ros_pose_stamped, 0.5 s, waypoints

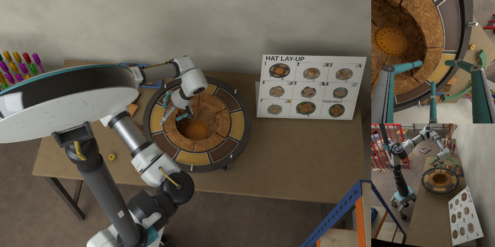R 388 -454 135, 29 26 -92, 69 61 39, 71, tips 0 -41 200, 37 21 200, -37 21 200. Base. Camera -358 68 1748, 37 -30 -88, -67 -75 -2
pose: {position: {x: 0.3883, y: -0.4537, z: 0.1350}, orientation: {x: 0.402, y: 0.894, z: 0.180, w: 0.080}}
gripper: {position: 0.0713}
thumb: {thumb_x: 0.0000, thumb_y: -0.0409, thumb_z: 0.2001}
index: {index_x: 0.0369, index_y: 0.0215, index_z: 0.1996}
middle: {middle_x: -0.0368, middle_y: 0.0215, middle_z: 0.1996}
base: {forward: 0.0000, left: 0.0000, turn_left: 0.000}

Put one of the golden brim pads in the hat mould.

pose: {position: {x: 0.3869, y: -0.4552, z: 0.2002}, orientation: {x: 0.402, y: 0.894, z: 0.179, w: 0.080}}
gripper: {position: 0.0719}
thumb: {thumb_x: 0.0000, thumb_y: -0.0424, thumb_z: 0.1996}
index: {index_x: 0.0368, index_y: 0.0216, index_z: 0.1995}
middle: {middle_x: -0.0365, middle_y: 0.0214, middle_z: 0.1995}
base: {forward: -0.0001, left: 0.0000, turn_left: 0.000}
